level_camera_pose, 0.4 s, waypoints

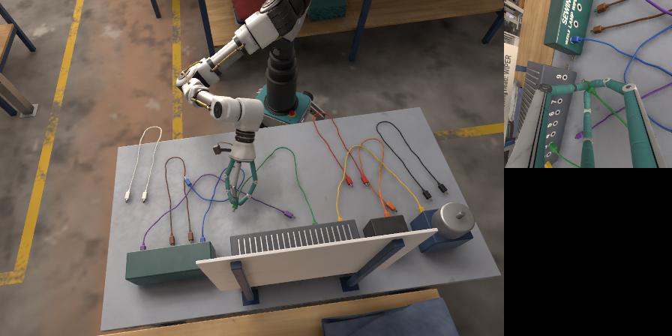R -106 960 412, -18 70 -69, 19 71 68, 8, tips 0 -7 197, 11 5 199, -11 5 198. Base. Camera 1039, -5 87 49, 100 6 0
R473740353482570431519571568008t500500500i500500500m500500500 B500500500

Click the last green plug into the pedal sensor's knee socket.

R496726353488568428512573567010t500512496i475490489m525490489
